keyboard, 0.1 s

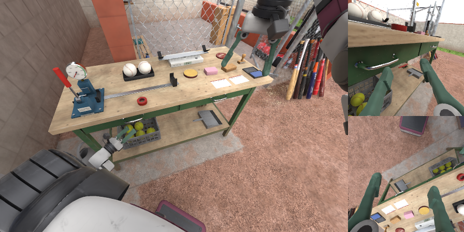R 208 189 352, 0 100 0, -90 0 45, 100. L -263 627 416, 56 1 83, 75 -41 -51, 60. Camera 708, 0 76 64, 100 0 0

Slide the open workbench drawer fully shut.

esc
